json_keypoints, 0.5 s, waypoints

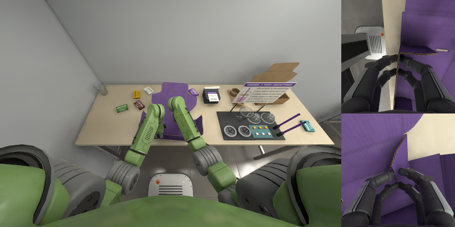R 510 -80 54, 13 -19 -97, -37 -92 13, 0, tips 19 -7 146, 18 8 144, -18 5 145, -18 -4 145. L 396 77 58, -10 0 -99, 99 -2 -10, 0, tips 18 7 146, 18 -5 145, -18 -7 146, -18 5 145. Base. Head 0 57. Camera 101 1 788, 54 0 -84, 0 -100 0
{"right": {"points": [494.7, -56.3, 170.6, 513.6, -70.4, 52.5, 506.2, -88.8, 55.2], "thumb": [19.2, -6.6, 146.5], "index": [18.4, 7.8, 144.1], "middle": [-18.4, 4.8, 145.2], "ring": [-18.4, -4.4, 145.2]}, "left": {"points": [408.3, 76.4, 177.7, 405.9, 76.4, 57.3, 386.1, 76.8, 59.4], "thumb": [18.0, 7.1, 145.7], "index": [18.4, -5.0, 144.6], "middle": [-18.4, -7.1, 146.0], "ring": [-18.4, 4.9, 145.2]}, "base": [0.0, 0.0, 0.000], "head": [0.001, 0.995]}

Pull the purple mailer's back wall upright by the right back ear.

{"right": {"points": [471.6, -65.4, 139.5, 495.2, -64.5, 21.4, 486.0, -82.8, 21.2], "thumb": [18.5, 22.0, 127.0], "index": [18.4, -26.9, 121.5], "middle": [-18.4, -32.7, 117.4], "ring": [-18.4, 33.3, 116.9]}, "left": {"points": [406.4, 76.3, 173.0, 403.5, 76.9, 52.6, 383.6, 77.1, 54.7], "thumb": [18.1, -20.5, 127.9], "index": [18.4, 30.2, 118.6], "middle": [-18.4, 33.1, 116.1], "ring": [-18.4, -31.9, 117.4]}, "base": [-0.1, -0.1, 0.000]}
